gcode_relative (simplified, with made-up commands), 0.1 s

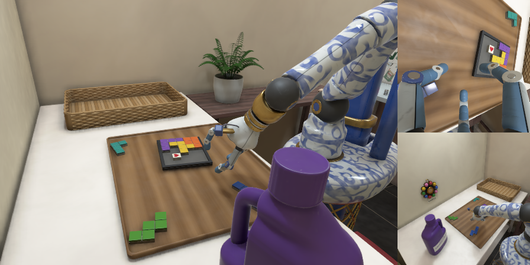R 470 -102 87, 17 -54 -82, -69 -66 30, 68, tips 0 -42 146, 37 21 146, -37 21 146. Camera 962 347 471, -61 -67 -42, -75 67 2

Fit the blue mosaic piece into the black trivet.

G91 G1 X-1.6 Y19.9 Z-3.7 A1.2 B0.2 C-3.6 S69.6
